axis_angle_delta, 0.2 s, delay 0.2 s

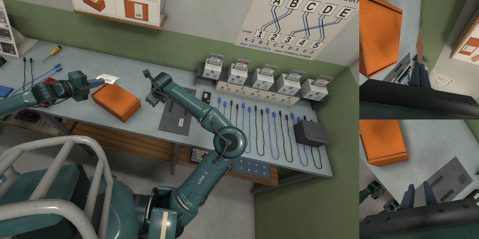R 519 -103 155, 34 20 -92, 84 -51 20, 23. L 531 141 215, 74 -54 -39, 36 -16 92, 0. Base. Camera 48 -211 779, 52 -2 -86, 10 -99 8

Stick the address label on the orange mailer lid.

right position: 1.1 6.7 -0.3; rotation: 0.90 -0.37 0.21 0.4; gripper: 0.1
left position: -1.5 -0.3 -2.9; rotation: -0.38 -0.33 -0.86 19.1; gripper: 0.0
base: 0.0 0.0 0.0
